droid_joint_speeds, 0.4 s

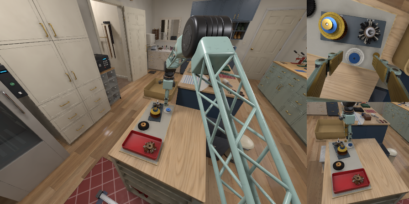R joints -27 50 74 0 57 -74, 871 428 133, 0 1 -100, 98 18 1, 99. Torso joints 154. Camera 61 242 719, 75 30 -59, 37 -93 0

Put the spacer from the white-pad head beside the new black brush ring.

[-0.15, 0.17, -0.50, 0.00, 0.34, 0.15, 0.74, 0.000]
